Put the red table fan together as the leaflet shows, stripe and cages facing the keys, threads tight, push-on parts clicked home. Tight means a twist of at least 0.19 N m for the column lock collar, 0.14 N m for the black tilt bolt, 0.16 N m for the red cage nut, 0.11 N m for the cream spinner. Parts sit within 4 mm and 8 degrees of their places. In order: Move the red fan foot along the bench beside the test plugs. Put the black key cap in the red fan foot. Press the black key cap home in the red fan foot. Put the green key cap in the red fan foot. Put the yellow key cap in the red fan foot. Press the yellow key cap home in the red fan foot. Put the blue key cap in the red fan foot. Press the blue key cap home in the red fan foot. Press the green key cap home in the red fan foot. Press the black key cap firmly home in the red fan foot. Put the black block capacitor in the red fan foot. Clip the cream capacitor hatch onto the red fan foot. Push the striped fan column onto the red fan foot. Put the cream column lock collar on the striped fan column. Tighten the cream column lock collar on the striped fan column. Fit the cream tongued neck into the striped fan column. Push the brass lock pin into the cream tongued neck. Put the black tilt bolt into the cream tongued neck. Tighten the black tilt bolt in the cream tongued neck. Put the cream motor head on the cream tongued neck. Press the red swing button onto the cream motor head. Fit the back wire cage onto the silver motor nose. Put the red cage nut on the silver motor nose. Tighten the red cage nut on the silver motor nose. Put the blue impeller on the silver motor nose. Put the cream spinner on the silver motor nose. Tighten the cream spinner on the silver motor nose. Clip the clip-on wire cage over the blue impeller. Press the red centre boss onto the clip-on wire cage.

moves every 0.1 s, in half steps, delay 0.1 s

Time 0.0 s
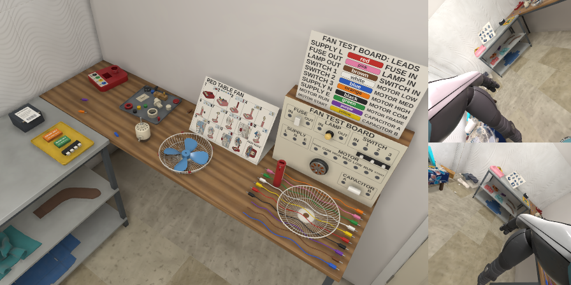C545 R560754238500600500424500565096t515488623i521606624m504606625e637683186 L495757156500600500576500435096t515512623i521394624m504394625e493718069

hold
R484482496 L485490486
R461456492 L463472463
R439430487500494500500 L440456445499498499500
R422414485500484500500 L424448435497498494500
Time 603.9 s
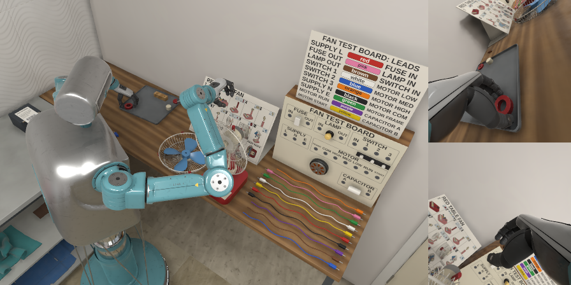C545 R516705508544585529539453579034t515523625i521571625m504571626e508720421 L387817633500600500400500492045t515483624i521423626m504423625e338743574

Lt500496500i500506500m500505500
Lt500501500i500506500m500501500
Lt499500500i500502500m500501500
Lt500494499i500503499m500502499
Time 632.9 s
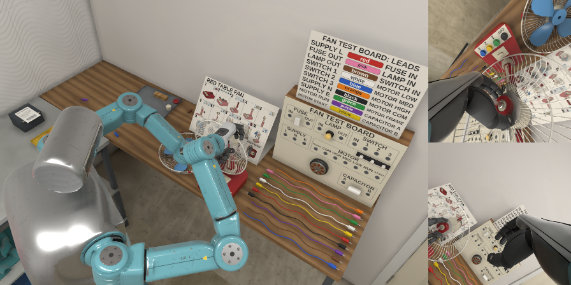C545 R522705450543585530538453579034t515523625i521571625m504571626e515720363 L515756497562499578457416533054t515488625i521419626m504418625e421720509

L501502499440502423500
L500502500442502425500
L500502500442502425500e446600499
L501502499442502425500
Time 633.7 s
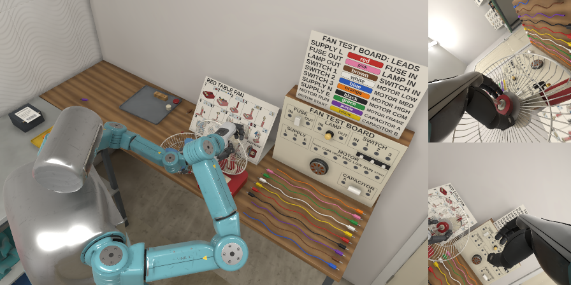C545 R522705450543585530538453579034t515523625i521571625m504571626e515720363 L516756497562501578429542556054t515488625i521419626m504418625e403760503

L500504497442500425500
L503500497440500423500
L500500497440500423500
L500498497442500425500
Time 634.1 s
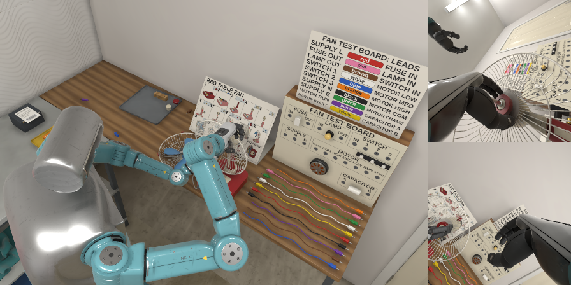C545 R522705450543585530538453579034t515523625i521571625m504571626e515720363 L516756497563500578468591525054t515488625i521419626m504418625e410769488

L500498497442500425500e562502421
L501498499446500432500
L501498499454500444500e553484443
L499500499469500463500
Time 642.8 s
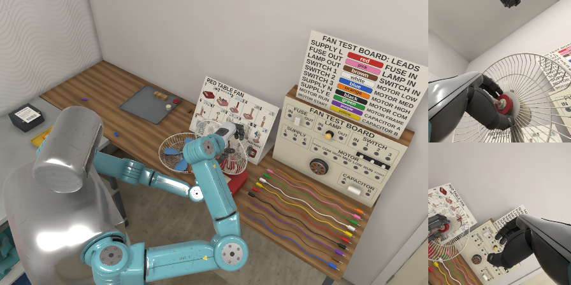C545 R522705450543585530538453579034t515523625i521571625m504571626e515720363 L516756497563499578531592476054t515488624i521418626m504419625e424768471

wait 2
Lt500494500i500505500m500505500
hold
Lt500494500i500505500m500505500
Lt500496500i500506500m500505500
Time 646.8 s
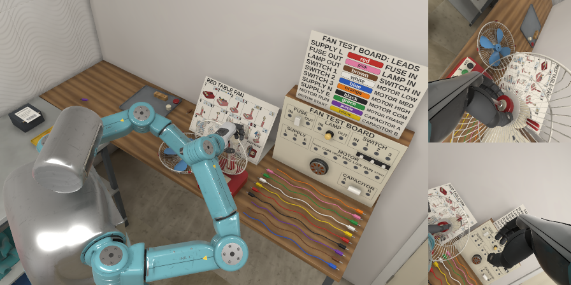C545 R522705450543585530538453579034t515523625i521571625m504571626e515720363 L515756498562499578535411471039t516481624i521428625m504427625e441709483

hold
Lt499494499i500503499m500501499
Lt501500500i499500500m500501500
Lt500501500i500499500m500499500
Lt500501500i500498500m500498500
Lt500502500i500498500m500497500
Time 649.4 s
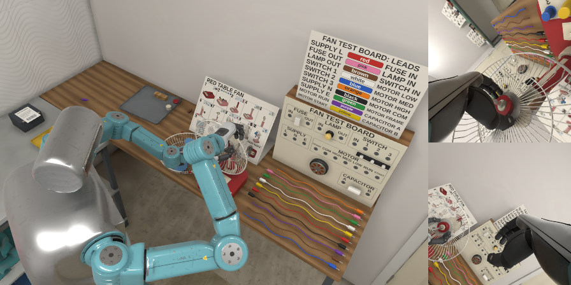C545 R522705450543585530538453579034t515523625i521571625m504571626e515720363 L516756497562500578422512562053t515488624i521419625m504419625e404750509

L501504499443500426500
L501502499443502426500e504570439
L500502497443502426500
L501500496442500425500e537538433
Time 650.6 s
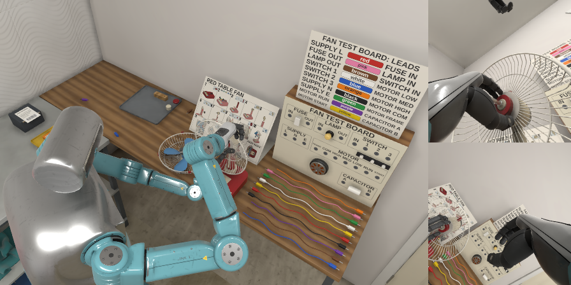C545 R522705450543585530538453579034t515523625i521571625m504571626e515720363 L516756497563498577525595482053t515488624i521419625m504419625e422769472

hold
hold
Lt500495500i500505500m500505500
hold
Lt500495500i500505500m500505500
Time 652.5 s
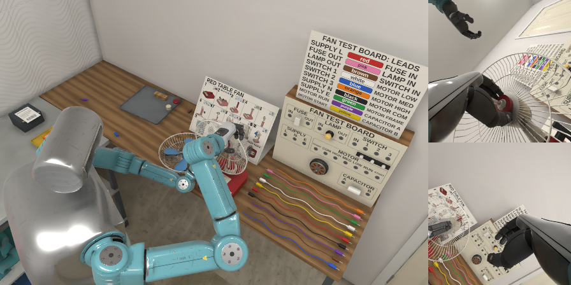C545 R522705450543585530538453579034t515523625i521571625m504571626e515720363 L516756497562500578467591527039t515480624i521426625m503426626e409769490

L500504503560500574500e458466567
L500502503560500574500
L499502501558500573500e484444562
L499502501558500573500
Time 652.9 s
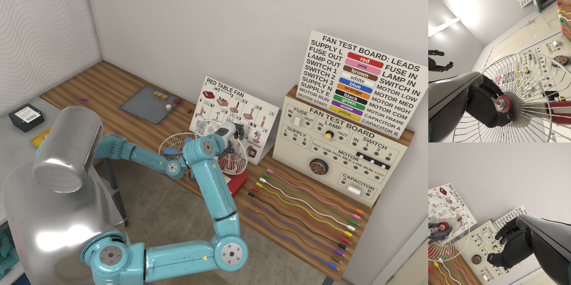C545 R522705450543585530538453579034t515523625i521571625m504571626e515720363 L516756497563499578429542557039t515480624i521426625m503427626e402760504

L500502503558498573500e518410552
L500500503560498574500
L499500501558498575500
L499502501558498575500
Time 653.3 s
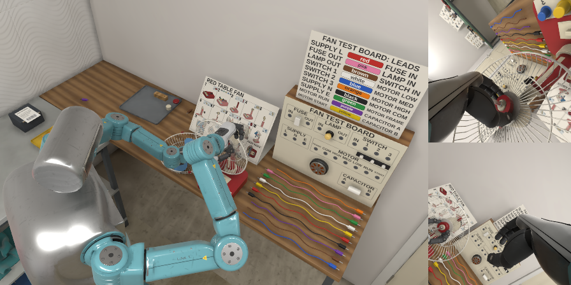C545 R522705450543585530538453579034t515523625i521571625m504571626e515720363 L516756497563498578424474560039t515481624i521427625m503427625e408740512

L500500503557498574500e562396492
L500500503557498574500
L500500503558498575500
L499500501558498575500
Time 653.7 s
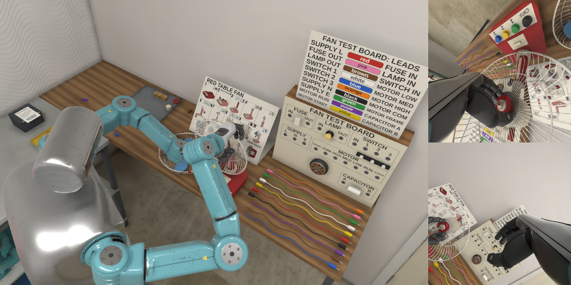C545 R522705449543585530538453579034t515523625i521571625m504571626e515720363 L516756497563498578455418535038t517481624i520427625m503428625e421720508

L499500501557496574500
L500500503557496574500t495485497i501509498m501503499
L503498497560498574500
L504496496554500568500t491487497i501506499m501504498
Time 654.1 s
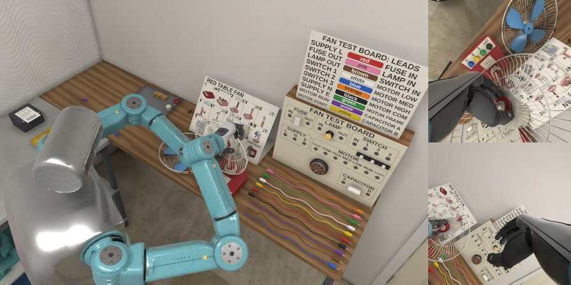C545 R522705450543585530538453579034t515523625i521571625m504571626e515720363 L515756499562499578507401493033t521478624i521431624m503427625e435711494

L507498493543500556500i500503500m501506499
L507502493528500537500
L505506491513502518500t489492498i499502500m501505499
L507508493503502506500t488493498
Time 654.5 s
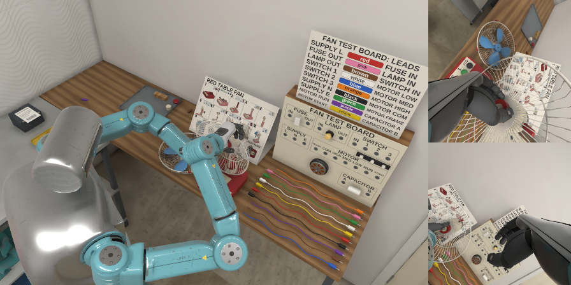C545 R522705450543585530538453579034t515523625i521571625m504571626e515720363 L515754499562498578535411471027t521474623i521435624m504429625e440710485

hold
hold
hold
L503510494
L500510497
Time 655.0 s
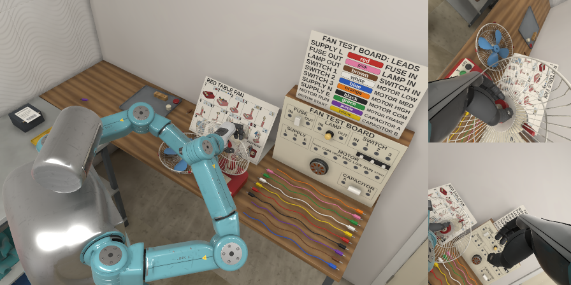C545 R522705450543585530538453579034t515523625i521571625m504571626e515720363 L515754499562498579535411471027t521475623i520436624m505430625e440710485

L500510497
L500508497
L500506497
L500506497
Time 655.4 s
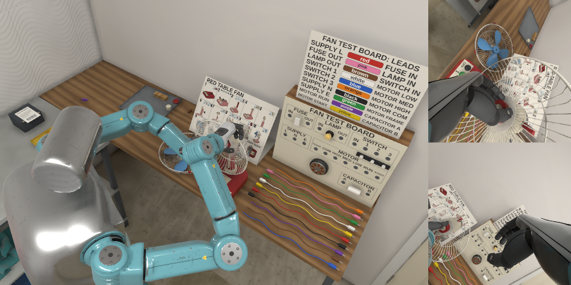C545 R522705450543585530538453579034t515523625i521571625m504571626e515720363 L513755500562499579535411471026t520474623i520436624m505430625e439710487

hold
L504508496
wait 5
Lt496497500m500501500
Lt501500500m500500501
Lt500501500i500499500m500499500
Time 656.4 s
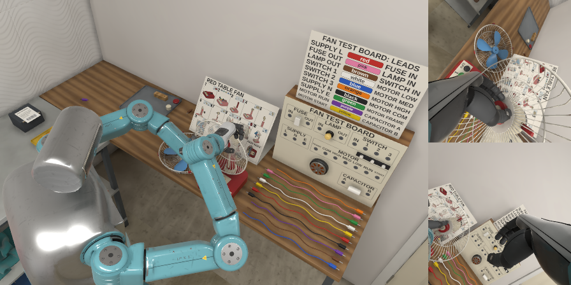C545 R522705450543585530538453579034t515523625i521571625m504571626e515720363 L513755500562499578535411471026t518475624i520436624m505430625e439710488

Lt499501500i500498500m500498500
Lt498502499i500497500m500497499
Lt497503500i500496500m500497500
Lt496510500i500488501m500491500
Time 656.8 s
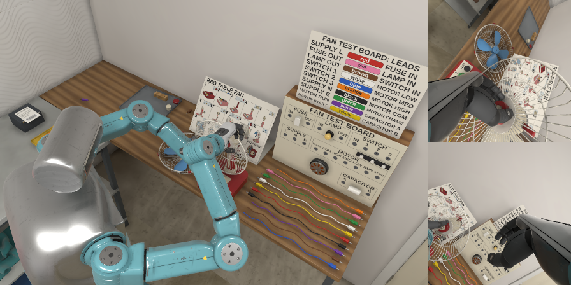C545 R522705450543585530538453579034t515523625i521571625m504571626e515720363 L513755500562499578535411471031t520477623i520434624m505428624e439710487

Lt494514501i500486501m500491501
Lt494514500i501488501
Lt497507500i501492500
Lt500500501i500497500m499498500
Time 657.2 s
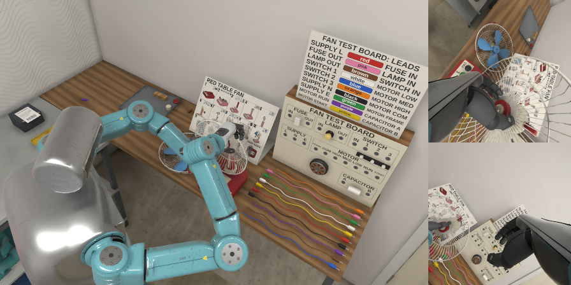C545 R522705449543585530538453579034t515523625i521571625m504571626e515720363 L513755500563499578535411471057t514491624i521419625m505419625e439710487

Lt501497500
L501500499496500496500t501497500m499498500
L506500497491500489500m500498500
L507502495488500484500m500499500
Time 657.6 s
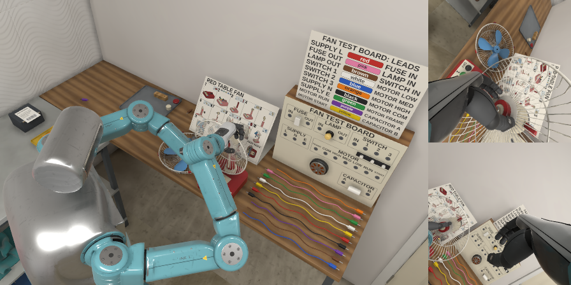C545 R522705450543585530538453579034t515523625i521571625m504571626e515720363 L513755499563499578533410473056t515489624i521417625m504418625e439710488

L508502494487500482500
L508502494487500482500m500501500
L507502495487500485500
L505500494490502488500
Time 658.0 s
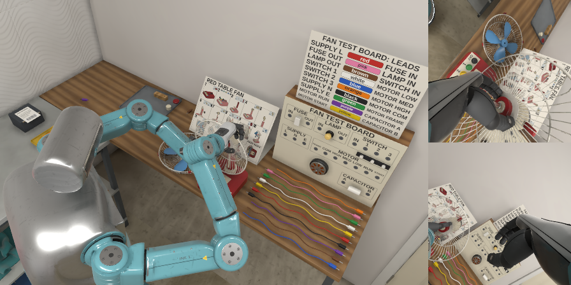C545 R522705450543585530538453579034t515523625i521571625m504571626e515720363 L515756498562499579521404482056t515489624i521417625m504417625e437711490

hold
hold
hold
L511500491
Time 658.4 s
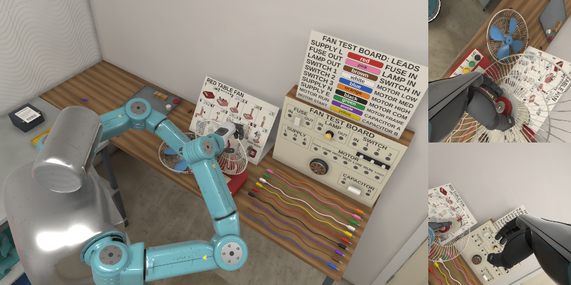C545 R522705450543585530538453579034t515523625i521571625m504571626e515720363 L515756498562499578518403485057t515489624i521417625m506417625e437711491

L514498488t500497500i500503500m498503500
L514498488t500495500i500505500m498505500
Lt500495500i500505500m500505500
Lt500495500i500505500m500505500
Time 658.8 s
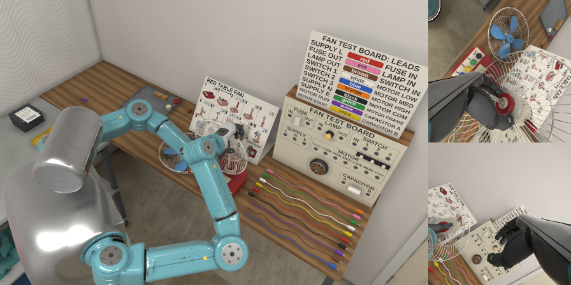C545 R522705449543585530538453579034t515523625i521571625m504571626e515720363 L517755496563499578517403485050t515486624i521421625m504420625e438711490

Lt500496500i500505500m500505500
Lt500496500i500499500m500505500
Lt500497500m500505500
Lt500496500m500505500
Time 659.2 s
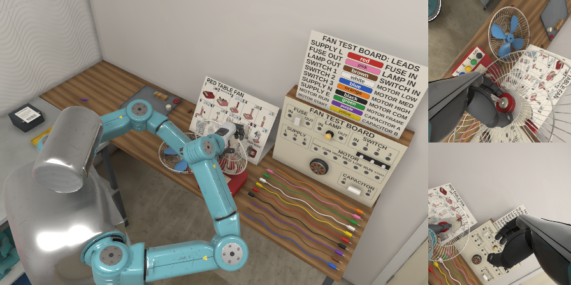C545 R522705450543585530538453579034t515523625i521571625m504571626e515720363 L517756497563499578517403485042t515481624i521422625m504426625e438711490

Lt500498500i500502500m500501500
Lt500492499i500507500m500502499
Lt501486497i500511499m500505498
Lt501484496i500511498m500506498
Lt501486497m500506498
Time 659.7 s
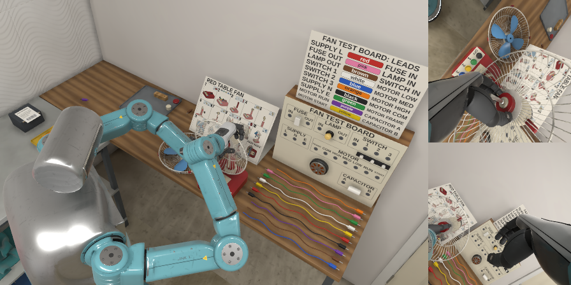C545 R522705450543585530538453579034t515523625i521571625m504571626e515720363 L517755497563499578517403485038t515479624i521423625m504428625e438711490

Lt501489498i500508499m500505499
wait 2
L500500500504500504500
L500498500506500508500
L500498500509500511500
L499498501509500511500t501487498i500510499m501505499
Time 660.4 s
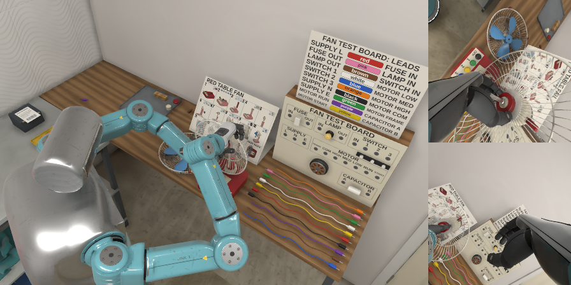C545 R522705450543585530538453579034t515523625i521571625m504571626e515720363 L517755497563500578521404483038t516479624i521423625m504428625e439711488

Lt500486497i500512498m501506498
Lt499484497i500513498
hold
hold
L499498501504498504500
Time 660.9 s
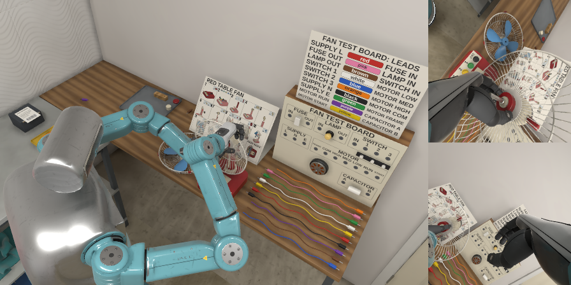C545 R522705450543585530538453579034t515523625i521571625m504571626e515720363 L517755496563500578524405480037t517478624i520423625m504428625e439711487

L499498501509498508500e508496486
L499498501509500511500
L497498503507500510500t497485497
hold
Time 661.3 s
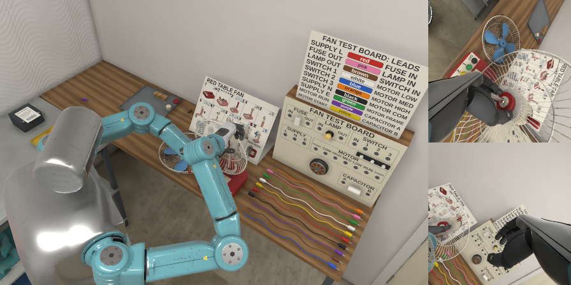C545 R522705450543585530538453579034t515523625i521571625m504571626e515720363 L517756496563500578530408476037t518477624i520423626m504429625e441711485

hold
Lt497489497i500510498m501504499
Lt499496500i500503500m500501500
Lt500501500i500499500m500499500
Lt500501500i500499500m500499500
L497498503t500502500i500499500m500498500
Lt500502500i500498500m501498500
Lt500507500i500495500m501493500
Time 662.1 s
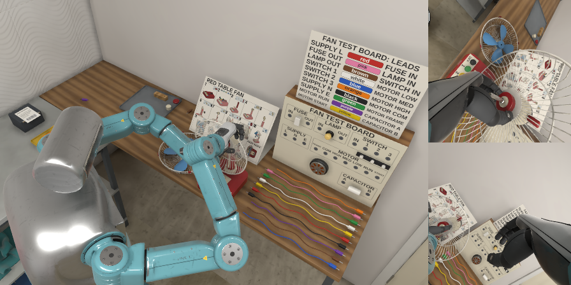C545 R522705450543585530538453579034t515523625i521571625m504571626e515720363 L517755496563499578531408474041t517480625i520420626m503426625e441711485

Lt499509500i501493500m501491500
Li501497500m501492500
Lt498504500i501497500m500497500
L500502500
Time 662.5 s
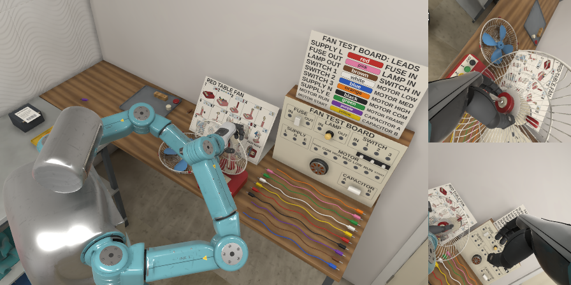C545 R522705449543585530538453579034t515523625i521571625m504571626e515720363 L517755497563499578531408474056t516488625i521416626m504417625e441711485

Li501500500
Li500501500
Li500502500
Li500502500
L497500497i500502500
L481500477
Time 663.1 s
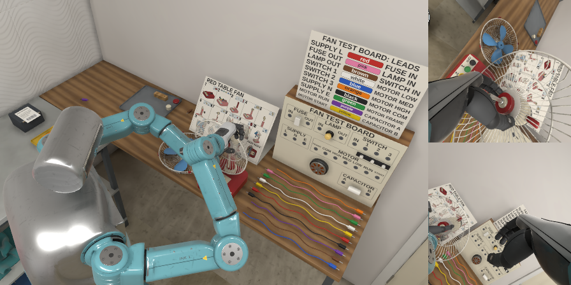C545 R522705450543585530538453579034t515523625i521571625m504571626e515720363 L517755497563499578531408474057t515489625i521417626m504417625e441711485

L464500456
L455500445
L455502445498496496500
L459506456494488489500
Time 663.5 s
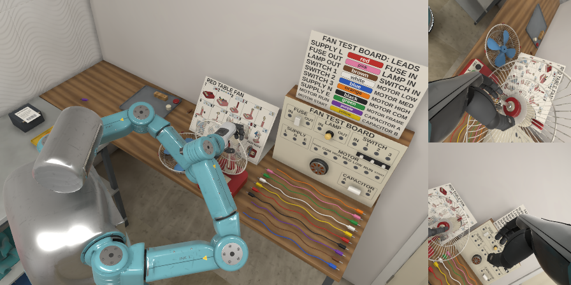C545 R522705450543585530538453579034t515523625i521571625m504571626e515720363 L509755487563499578530408474056t515489625i521418626m504417625e441710485

L463510472488482481500
L460518488482476472500e495514512
L455526502479472467500e488518522
L448534515474468463500
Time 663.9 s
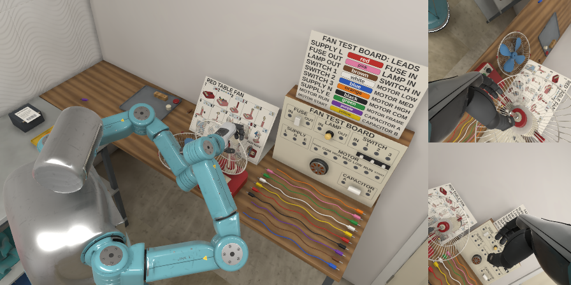C545 R522705450543585530538453579034t515523625i521571625m504571626e515720363 L500758482550498586517402488056t515489625i521418626m504417625e440713487

L443540526471462460500
L442544536468460457500
L447544543468458457500
L450544549467458459500
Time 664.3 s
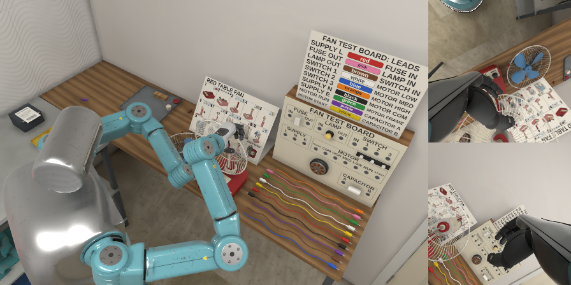C545 R522705450543585530538453579034t515523625i521571625m504571626e515720363 L487767489525507596487401510056t515489625i521418626m504417625e431721498

L454542553466458458500
L459540557464456459500
L461538560464456462500
L467536559466456463500
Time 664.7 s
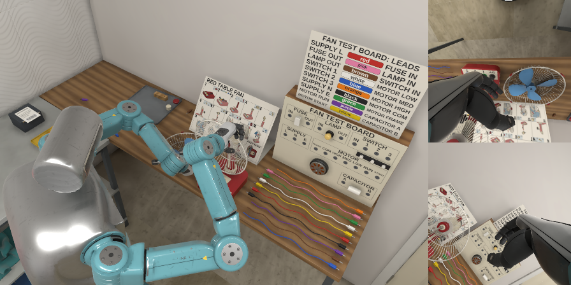C545 R522705450543585530538453579034t515523625i521571625m504571626e515720363 L476777501499529596452416525056t515489625i521418626m504417625e416728511

L470534559466456463500
L476530559466458463500e426514536
L480526557469460466500
L484524553470460467500
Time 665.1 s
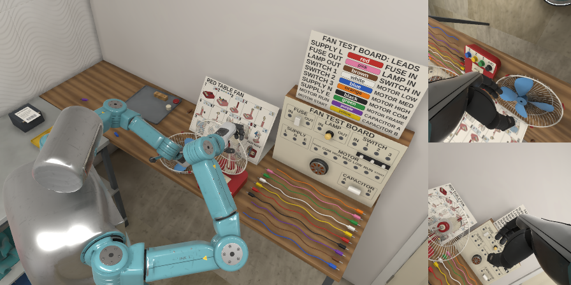C545 R522705450543585530538453579034t515523625i521571625m504571626e515720363 L469785513481555582424439523056t515489625i521418626m504417625e400732518

L489522550470460470500
L494520548472462471500
L495518547472462471500
L496516545473462473500
